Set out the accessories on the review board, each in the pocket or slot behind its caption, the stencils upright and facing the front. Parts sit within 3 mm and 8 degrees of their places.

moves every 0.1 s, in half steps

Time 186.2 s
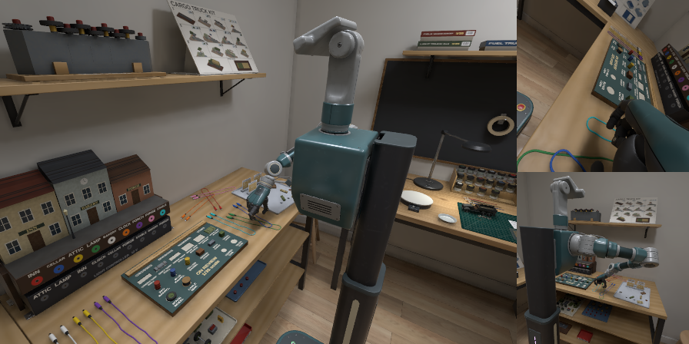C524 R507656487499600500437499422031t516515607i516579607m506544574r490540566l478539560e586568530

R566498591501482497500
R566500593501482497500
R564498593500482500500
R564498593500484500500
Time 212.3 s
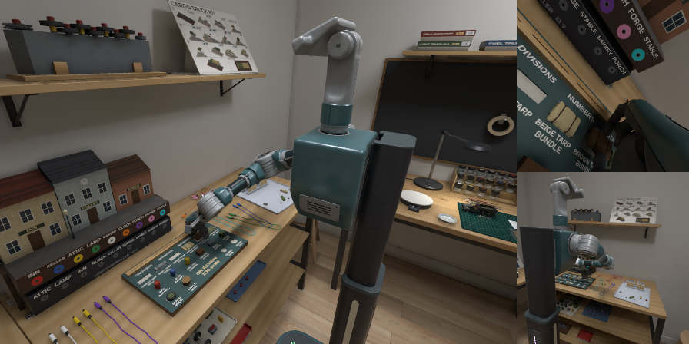C524 R446660457514597522416500554014t517527607i518566608m506544564r490543557l478542552e515598496

R499510498500502500500e497498497
R499508498
R499506498
R501508497
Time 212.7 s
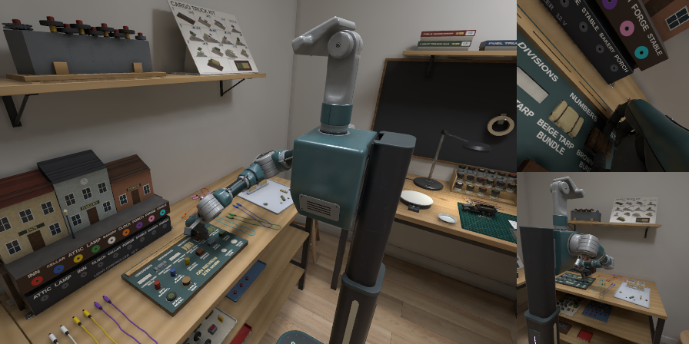C524 R446662457514597521416500555014t517527607i518566608m506544564r490543557l478542552e515598495

R502506499
hold
Rt500503499i501495498
R501500497t500501500i500498500
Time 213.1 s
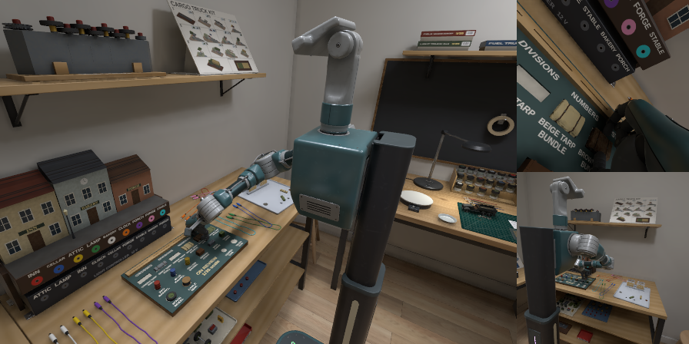C524 R446663457514597521416500555014t517527607i518566608m506544564r490543557l478542552e515598495

Rt500499500i500501500
Rt500498500i500502500
Rt500497500i500503500
Rt499496500i499505500m500499504r500499504l501498502
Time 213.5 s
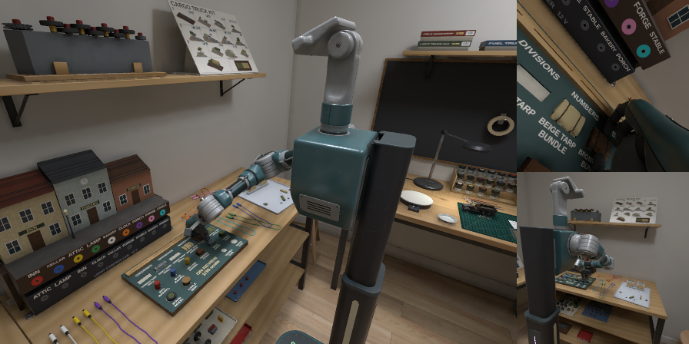C524 R446663457514597522416500555017t517524607i518568608m506544564r490543557l478542552e515598495

Rt500497500m500499507l500499503
Rm500499507r500497505l501498506
Ri500502500m500500505r500498504
hold
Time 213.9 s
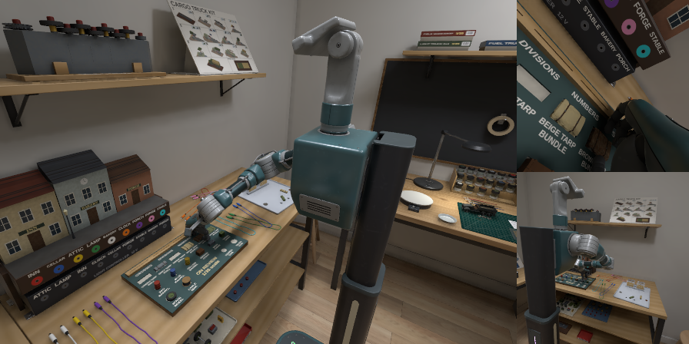C524 R446663457514597522416500555020t517522607i517571608m506543572r490540563l479539557e515598495

Rr500500502
Ri500502500
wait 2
R502490499
R503480503t500503499i500498500m500500502r500500502l500500502
R516468515i500498499l500500501
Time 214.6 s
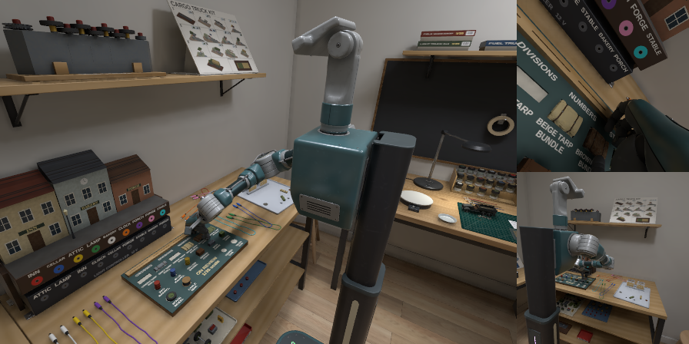C524 R446661457514597522416500555021t517522607i517572608m506543573r490540564l479539558e515597496

R533464532498500501500t500505498i500495498m500500499r500501499l500500499
R556470558496500501500t500499500i500499500m500500501r500500501l500500501
R568480575494500502500t500501500i500498500m500500499r499500500l501500500e575478581
R578492584494500502500t500499501i500500501m500500502r500500502l500500501e588474583
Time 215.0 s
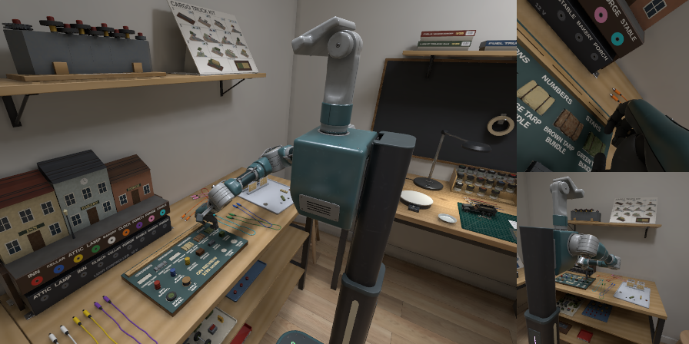C524 R455655468513597519416500555017t517524606i517569607m506543574r490540565l479539559e525594508

R578496584497498503500i500499500m500500501
R580500583497498503500t500503499i500496499m500500498r500500498l500500498
R580500583496500501500t500501500i500500501m500501500r500500501l501500500
R578498584494500502500i500501501r500500501e614464554
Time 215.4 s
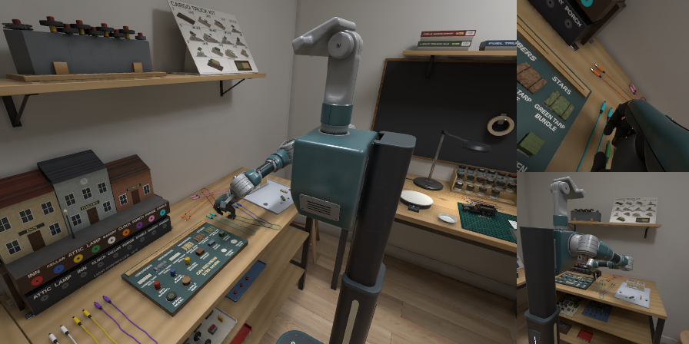C524 R471655485511598517416500554014t517527606i517567607m506543573r490540565l479539558e546590521

R578498584494500502500t500499501m500500502r500500501l500500501e617460544
R578498584495500504500t500499500e619456535
R578500584497500503500e620454526
R578500584496498501500
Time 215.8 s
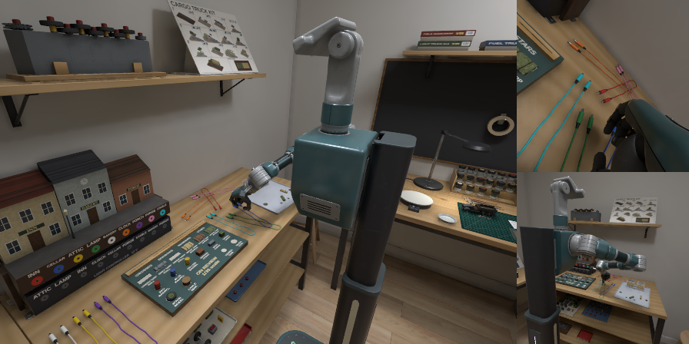C524 R487655503508599514416499554016t517526606i517569608m506544575r490540566l478539559e570581529

R578498584494498502500
R578498584
R580498583495500504500
R578498584495500504500
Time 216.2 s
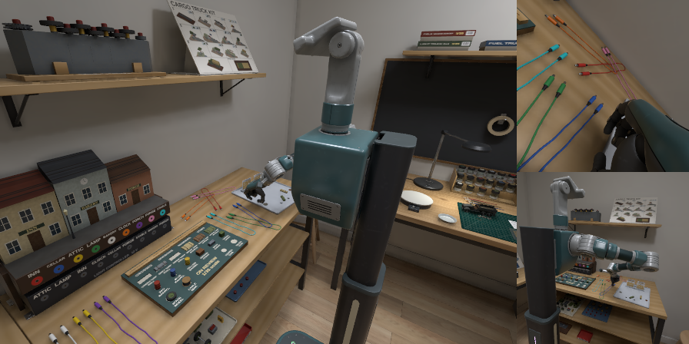C524 R503655520507599511415500553016t517526606i517569608m506544575r490540566l478539559e592572528

R579498586495500504500
R579500586496500501500
R579500586496498501500
R578498584495498504500
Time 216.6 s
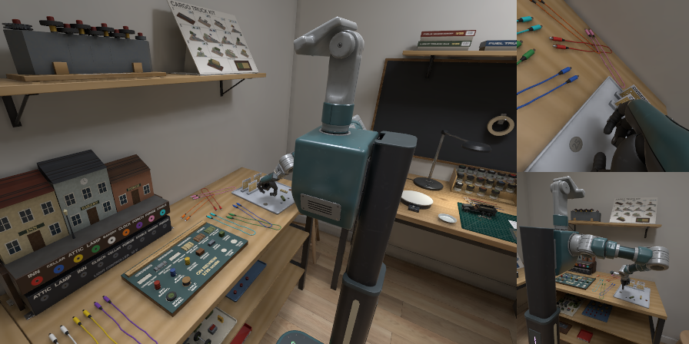C524 R519655538505600508415500552016t517526606i517569608m506544575r490540566l478539559e609563524

R578498584495500504500
R580498583495500504500
R577498582
R568498573497500503500
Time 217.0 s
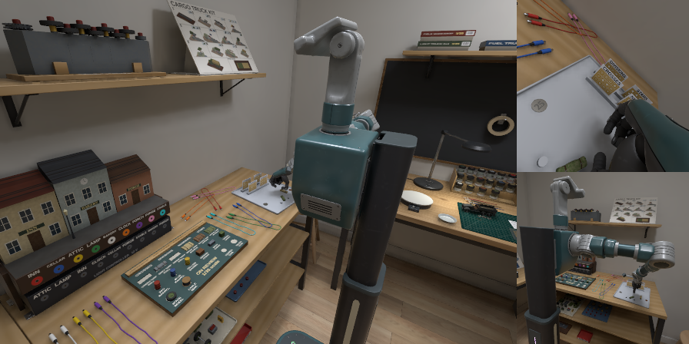C524 R535655555503600504414500552016t517526606i517569608m506544575r490540566l478539559e618556519

R557498562496500501500
R552500555496498501500e511496496
R551500552e508502497
R545504547499500503500e504506500
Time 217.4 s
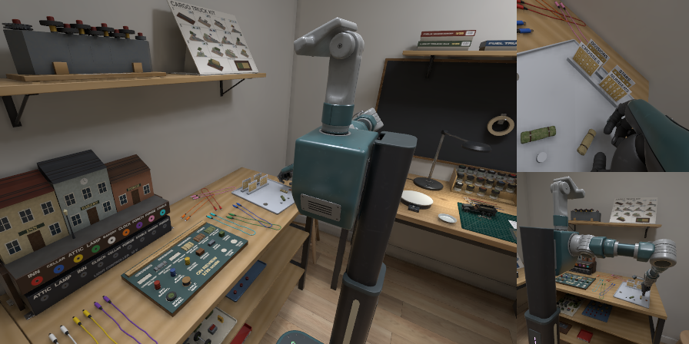C524 R546656567502600502414501551016t517526606i517569608m506544575r490540566l478539559e620555517

R534514534499500503500
R520524520
R508524505
R502518499
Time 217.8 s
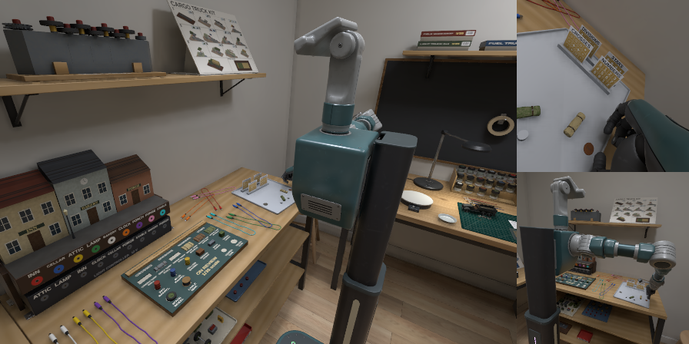C524 R551660573500600501414500551016t517526606i517569608m506544575r490540566l478539559e618557518

hold
hold
hold
hold
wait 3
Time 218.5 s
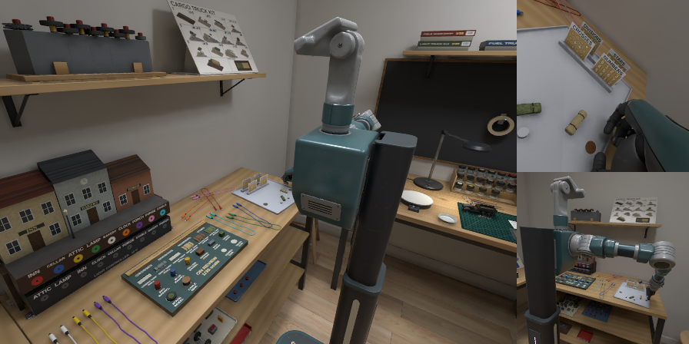C524 R551661573500600501414500551016t517526606i517569608m506544575r490540566l478539559e618557519

R495496493
R495494491
hold
hold
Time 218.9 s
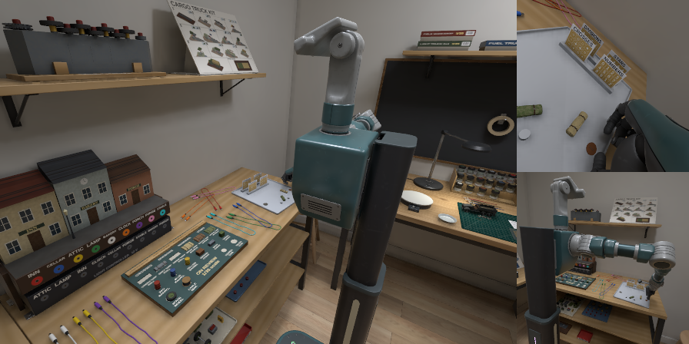C524 R551661573500600501414500551016t517526606i517569608m506544575r490540566l478539559e618557519

hold
R499506496
R499516496
R499528496
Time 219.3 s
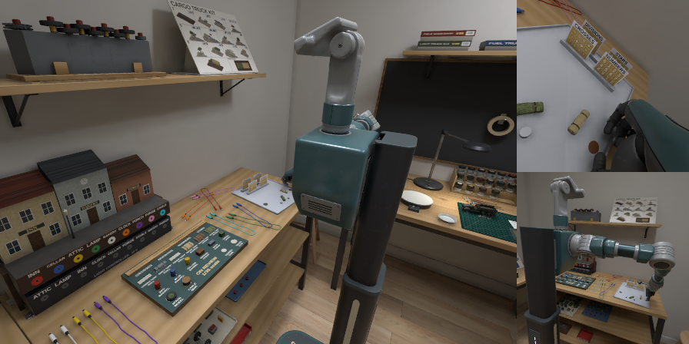C524 R551663573501600501414500551016t517526606i517569608m506544575r490540566l478539559e617558519

R499530496
R499526496
R497516497
R499506496500500500500
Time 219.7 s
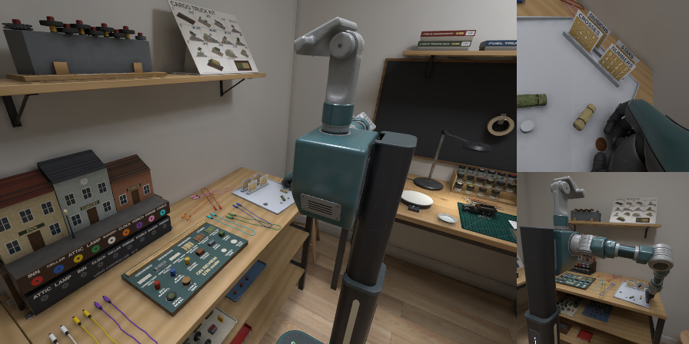C524 R551668573500600501414500551016t517526606i517568607m506544575r490540566l478539559e614560521

hold
hold
R498498494t501502500i500498500
Rt500505500i500495500
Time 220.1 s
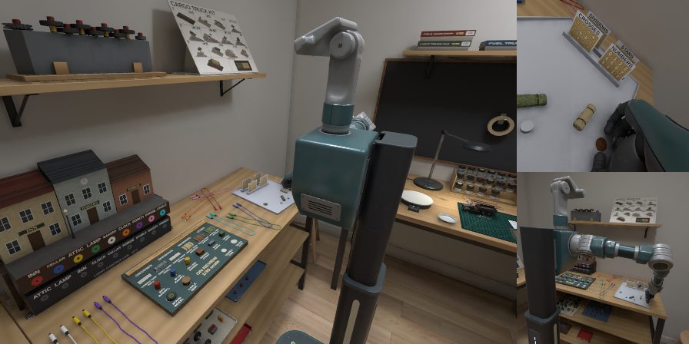C524 R551668573500600501414500551015t517526606i517568607m506544575r490540566l478539559e614560521

hold
Rt500503500i500496500
Ri500496501
Rt500501501i500496501
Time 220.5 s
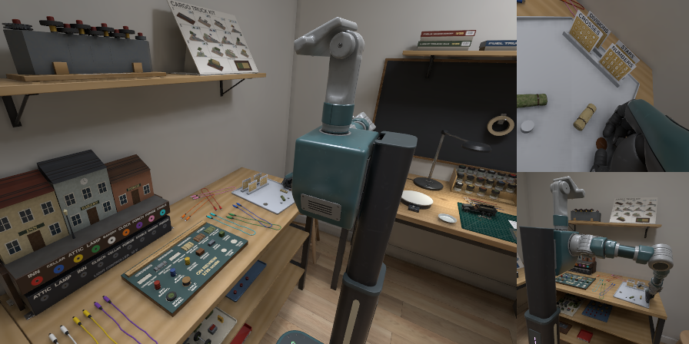C524 R551668573500600501414500551008t517530606i518563607m506543574r490540566l478539559e614560521

Rt500502501i500496501
Rt500503500i500495500
Rt501504500i501495500
Rt500501499i500498499
Rt501503498i501496498m500500497r500500498l501500498
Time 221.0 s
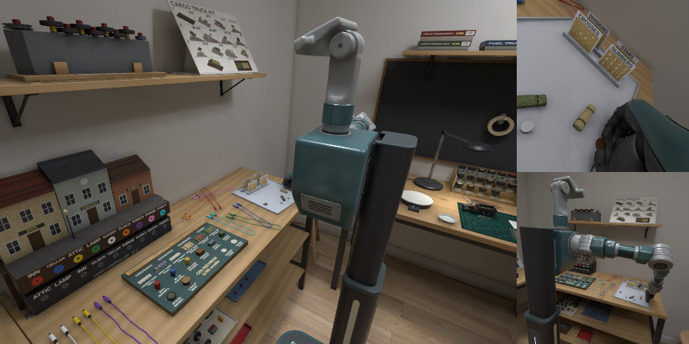C524 R551668573500600501414500551006t517531607i518560608m506543574r490540566l478539559e614560521

Rt501504497r500500497
Rt501505498i501495498m500500497l501500497
Rm500500497r500500497
Rm500500497r500500497l500500498
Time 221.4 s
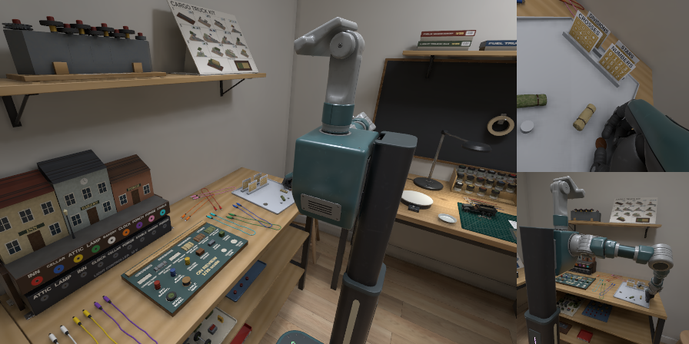C524 R551668573500600501414500551006t518532607i518560608m506543571r490540563l479539556e614560521

Rm500500497l500500498
Rt500504498m500500497r500500497l500501498
hold
R498494494m500500497r500501497l501501498
R498488494
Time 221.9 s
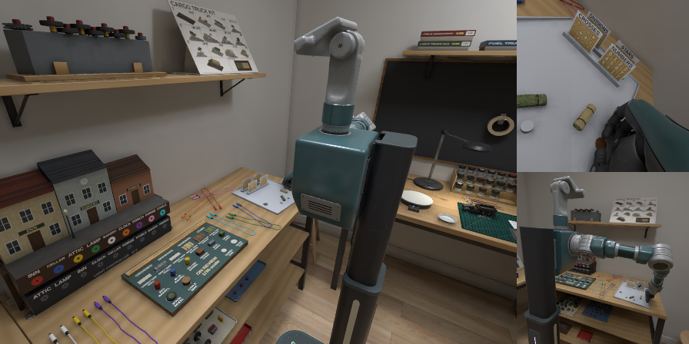C524 R551668573500600501414500550006t518532607i518560608m506544567r490540559l479540554e614560521

R499478496m500501497l500501498
R499466496r500501499
R499466496t499502498i500497498m500501500r499502500
R498474494m500500502r499501501l500499501
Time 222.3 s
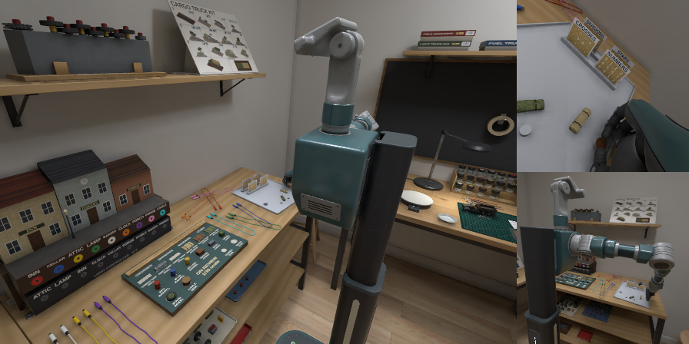C524 R551664573500600501414500550006t518532607i518560608m506545564r490541557l478541552e616558519

R498484494m500499503r500500502l500499502
Rt500502499
hold
hold
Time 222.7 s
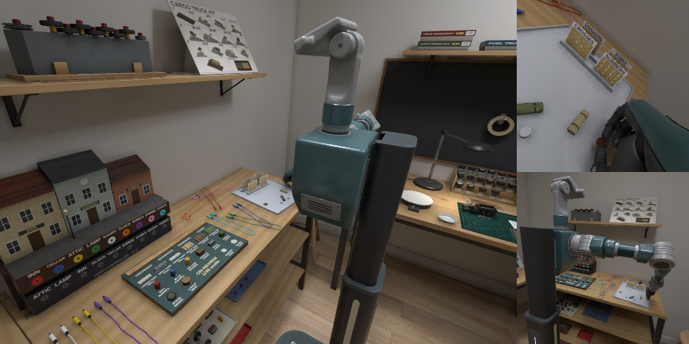C524 R551662573500600501414500551006t518532607i518561608m506544567r490541559l478540554e617558519

R495486493
R491478488500498500500
R481474466
R468480442
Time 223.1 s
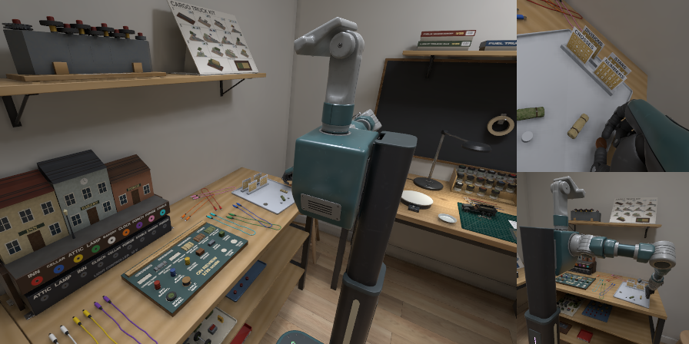C524 R550659571500600500413500550006t518532607i518561608m506544567r490541559l478540554e619556518

R460486425500498500500
R456492422
R453496419500498500500
R448498411500498500500
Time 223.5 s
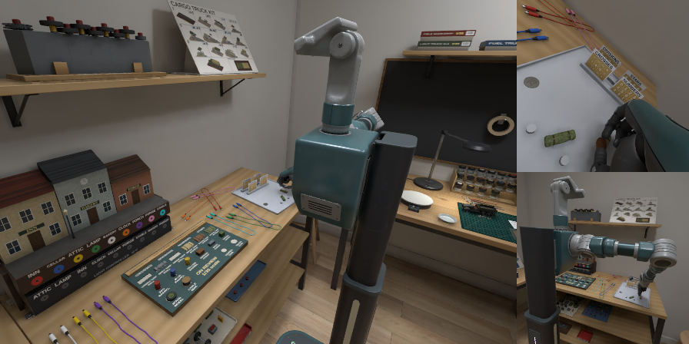C524 R542657557501600501413500549006t518532607i518561608m506544567r490541559l478540554e620555517

R444500399
R440498394500496500500
R439498392
R439498392500496500500t499502499i501495498m500500501r500500501l501500501
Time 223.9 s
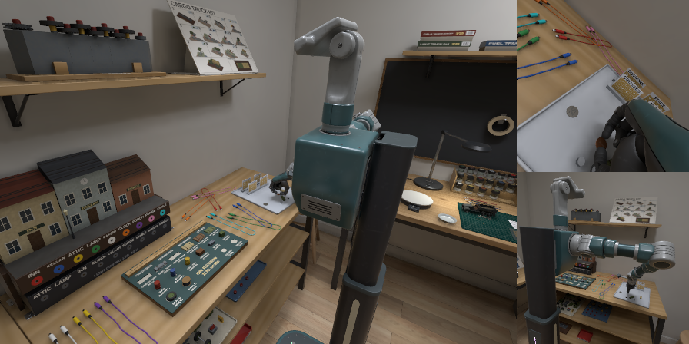C524 R530657537501600501412500547006t518532607i518561608m506544567r490541559l478540554e617558519

R439498392
R439498392498496501500t499503498m500501499r500500499l501500500
R439496392t500504498i501495498m500501498l500501499e440530529
R439496392500496500500r500501497l500501498
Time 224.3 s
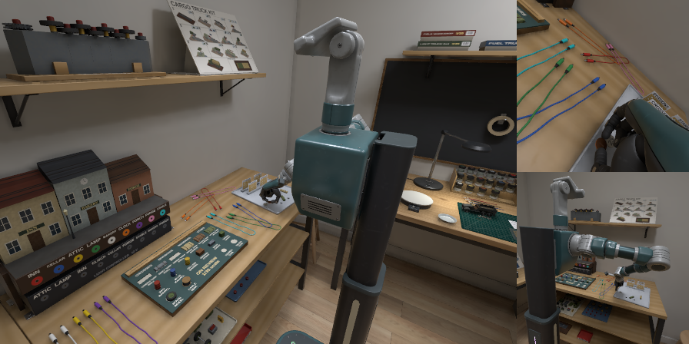C524 R517657516500600500411500545006t517532607i518560608m506544566r490541559l479540554e607564524

R438496395m500500498
R441500392500496500500i501494497l500500498
R441498392
R441498392500496500500
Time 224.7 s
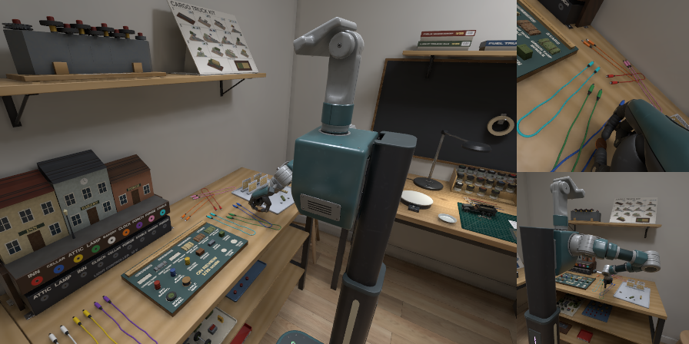C524 R504656495500600501410499543006t517531607i518560608m506544564r490542557l478541552e589573529

R439498392e382556499
R439498392500496500500e376554488
R439496392500496500500e377554477
R441498392500496500500e381556465
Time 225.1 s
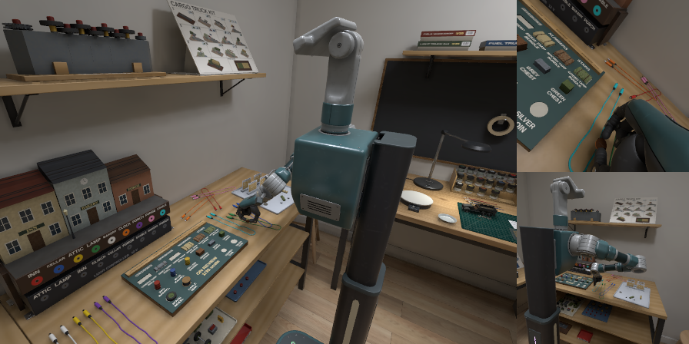C524 R491656473499600500409499541006t517531607i518560608m506544564r490542557l478541551e564585527

R442498394e381552454
R440496394500496500500e386546446
R441496398e394540439
R448498406500496500500e409534438
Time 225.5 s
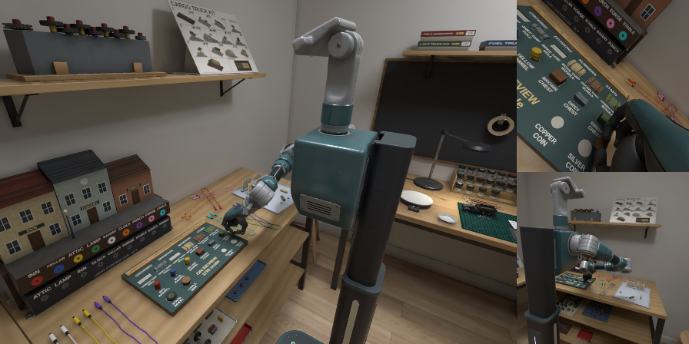C524 R479655452500600500408500540006t517531607i518560608m506544564r490542557l478541551e541595517

R457502418e425528442
R470514441
R480524463
R492528484
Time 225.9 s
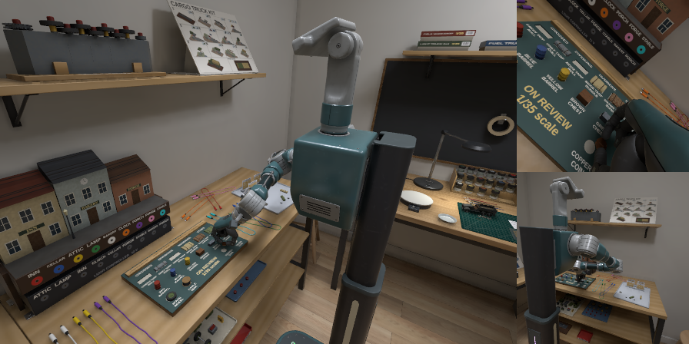C524 R472657440500600500408500539006t517531607i518560608m506544564r490542557l478541551e530600507

R497520492
R501512497
hold
hold
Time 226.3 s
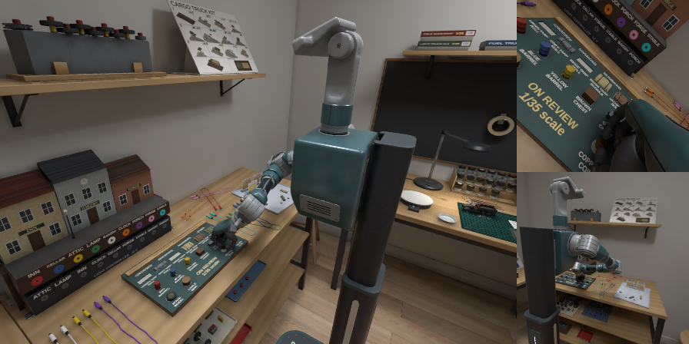C524 R472660439499600500408500539006t517531607i518560608m506544564r490542557l478541551e530602506

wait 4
R503500501
R503502501
hold
hold
hold
R499502498
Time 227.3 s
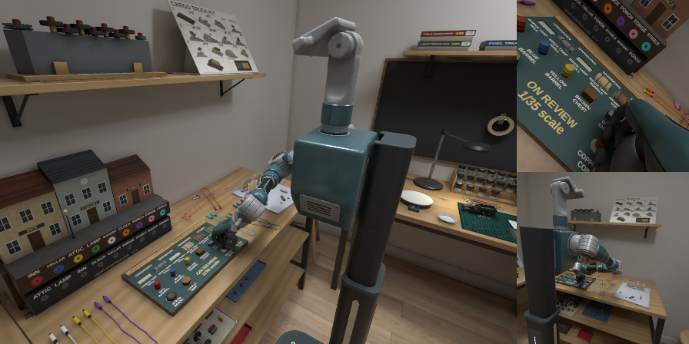C524 R472661439499600500408500539006t517531607i518560608m506544564r490542557l478541551e530602506

R499506498
R499510498
R500510496
R500510496
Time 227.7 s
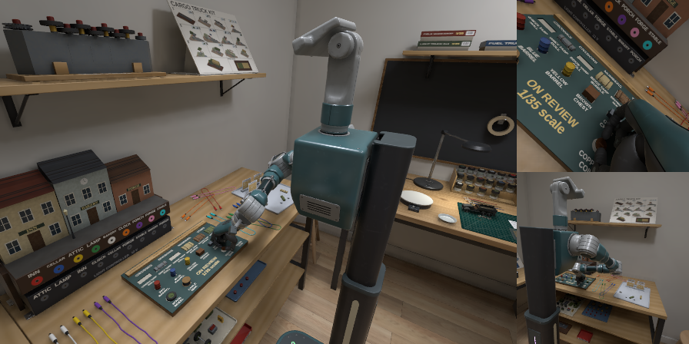C524 R472662440499600500408500539006t517531607i518560608m506544564r490542557l478541551e531602506

R501508497
hold
hold
R501502497
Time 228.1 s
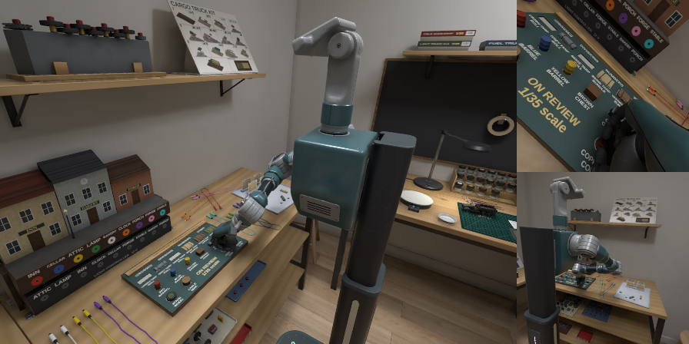C524 R472663439499600500408500539006t517531607i518560608m506544564r490542557l478541551e531603506

Rt500503498i501496498m500500499
Rt500501499i500499499m500500499
R499498498t500499500i500501500m500500501
Rt500498500m500500501
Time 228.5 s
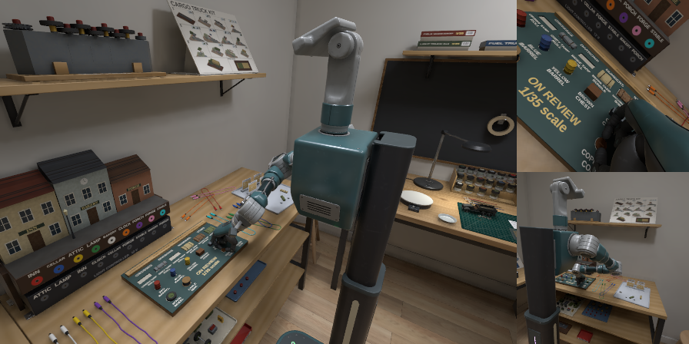C524 R472663439499600500408500539006t517531607i518561608m506544564r490542557l478541551e531603506

Rt500497500i500502500
R501500497t500495500i499506500m500499503r500500502l500499502
Rt500497500m500500506l500499503
Rm500499507r500498506
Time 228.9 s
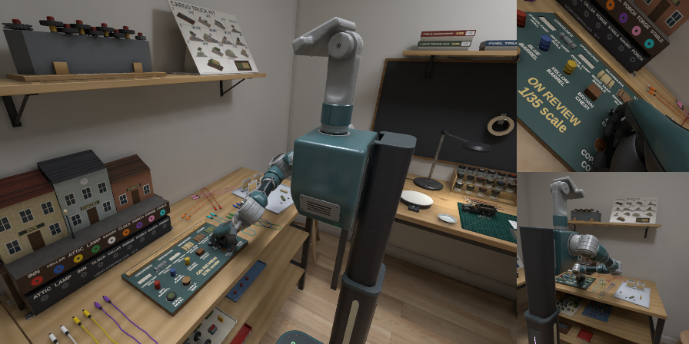C524 R472663439499600500408500539013t517527607i517566608m506544569r490542559l478540554e531603506

Rm500500506l501499505
Rm500500504r499500504
Rr500500502l501499504
Rr500500502l500500502
Rl500500502
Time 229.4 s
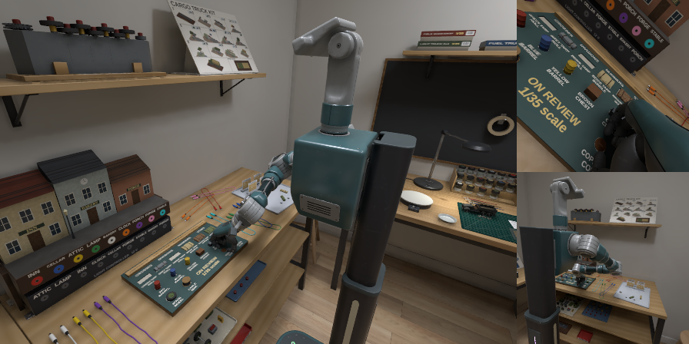C524 R472663439499600500408500539014t517527607i517567608m506544574r490541565l479539559e531603506

Rr500500502
R501494497
R500486500
R502474510e499478515
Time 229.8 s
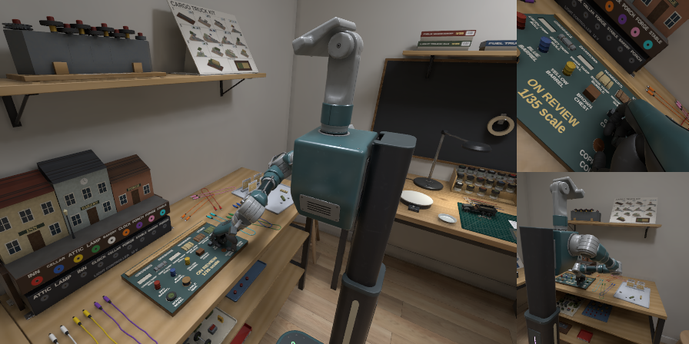C524 R472662440499600500408500539014t517527607i517567608m506544574r490541566l479539560e531603506

R503466531
R506464557500498500500
R510474584
R511484600502498499500e571450565
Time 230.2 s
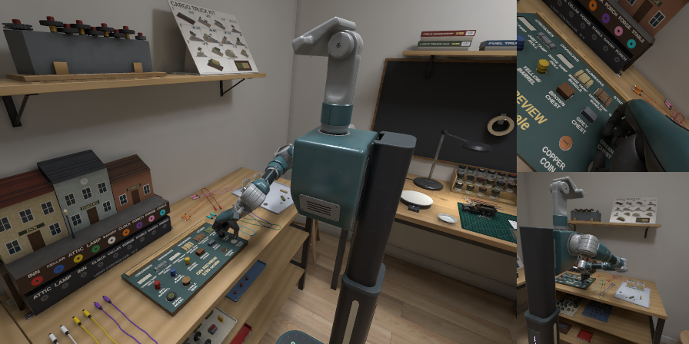C524 R473656453500600500407500538014t517527607i517567608m506544574r490541566l479539560e537596514

R514494608502498499500e578448561
R512496608500496500500e583448552
R517498609e589450546
R521498608501498502500e589452538
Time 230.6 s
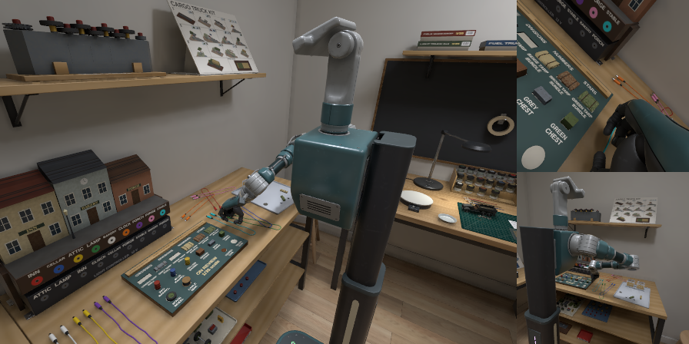C524 R476655476500600500407500536014t517527607i517567608m506544574r490541566l479539560e553585525

R529500607503498501500e590454531
R536498604t499496500i499504500e592456524
R544496601500498500500e594456517
R551498598500498500500t500497499e595458510
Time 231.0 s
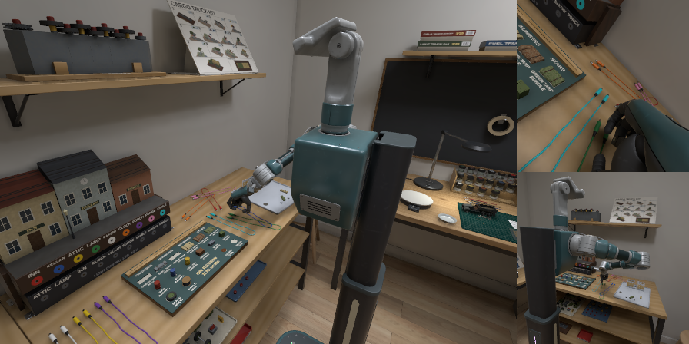C524 R484655497499600501406499534019t516523607i517570608m506544574r490541566l479539560e571576530

R558498594500498500500e595458503
R567498588500498500500
R573498582500496500500
R576498579
